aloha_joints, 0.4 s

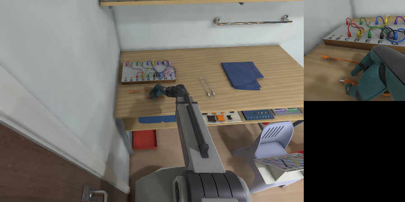R joints 5 73 36 58 -51 -23, 636 121 855, -8 71 -70, 100 8 -3, 5, tips 14 31 122, 15 64 123, 6 36 87, -9 31 78, -18 32 70. Torso joints 635. Base. Head -5 53. Camera 27 165 1606, 60 -5 -80, -8 -100 0
[0.084, 1.279, 0.036, 1.018, -0.890, -0.394, 0.05, 0.014, 0.031, 0.122, 0.015, 0.064, 0.123, 0.006, 0.036, 0.087, -0.009, 0.031, 0.078, -0.018, 0.032, 0.070, 0.635, 0.000, 0.000, 0.000, -0.081, 0.929]

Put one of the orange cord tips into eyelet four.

[0.066, 1.256, 0.036, 1.032, -0.864, -0.409, 0.05, 0.015, 0.031, 0.122, 0.015, 0.065, 0.123, 0.006, 0.036, 0.087, -0.009, 0.031, 0.078, -0.017, 0.033, 0.070, 0.635, 0.000, 0.000, 0.000, -0.081, 0.929]
